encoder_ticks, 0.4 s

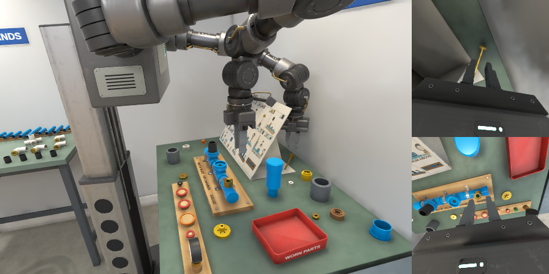R joints 99 17 -116 136 -67 -11 16, 346 -153 201, 0 0 -100, 15 -99 0, 26. L joints 82 -4 -126 48 -57 17 27, 614 83 74, 0 0 -100, 84 -54 0, 22. Torso joints 852. Base. Camera 220 -757 491, 4 92 -38, 100 -7 -6
3170,2247,725,3600,1283,1923,2235,26,2984,2000,610,2595,1400,2237,2358,22,852,0,0,2048

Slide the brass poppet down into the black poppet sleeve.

3170,2246,725,3600,1283,1923,2235,26,2945,1986,620,2534,1395,2230,2287,22,853,0,0,2048
